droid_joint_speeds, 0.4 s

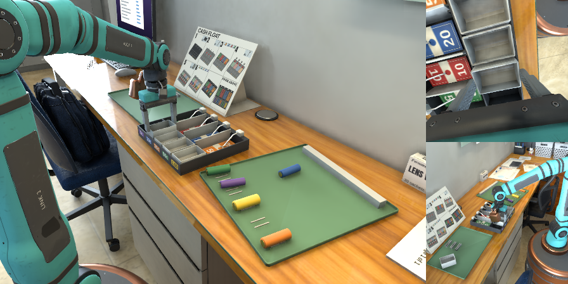R joints -48 -4 117 -2 68 -53, 415 385 69, 1 -4 -100, -98 -21 0, 87. Camera 198 -577 561, 34 80 -50, 92 -39 0

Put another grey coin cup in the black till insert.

[0.00, 0.01, 0.02, 0.01, -0.04, 0.00, 0.30]
